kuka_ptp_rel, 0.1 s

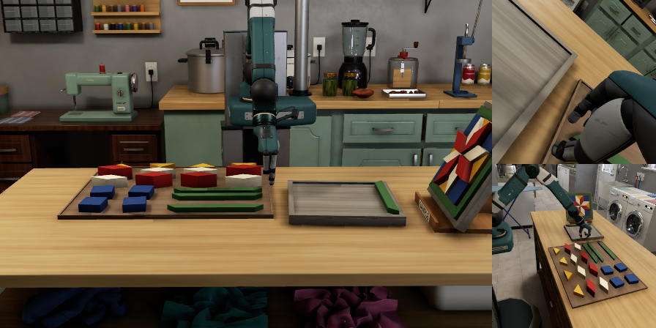R joints 4 37 103 6 6, 653 -19 61, -5 6 -100, 99 -14 -6, 18, tips 15 24 125, 15 70 125, 7 43 74. Torso joints 653. Base. Camera 2085 -188 506, -96 7 -27, 7 100 -1

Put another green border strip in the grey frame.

PTP_REL {A1 2.33, A2 0.16, A3 -0.05, A4 -0.94, A5 -3.86}
GRIP(17.4)
